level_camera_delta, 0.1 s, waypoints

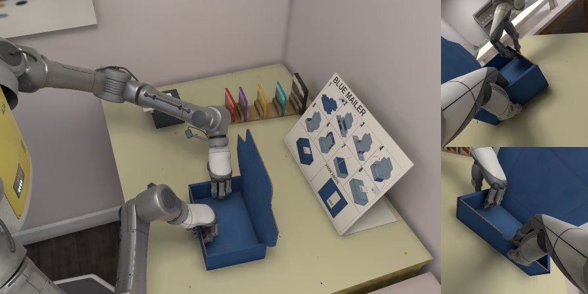R -50 1024 684, 0 100 0, 94 0 34, 0, tips 17 41 134, 25 56 135, 7 55 134, -12 53 132. L -6 1054 853, 2 99 -11, -15 11 98, 5, tips 16 -38 134, 25 -59 135, 6 -58 135, -11 -57 132. Base. Camera 1074, 0 71 71, 100 -1 0

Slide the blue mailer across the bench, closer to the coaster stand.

R499500500501499500501t499515495i499494498m500497499r500498499 L500500500498500500495t500481494i498509496m500503499r500503499 B565508482
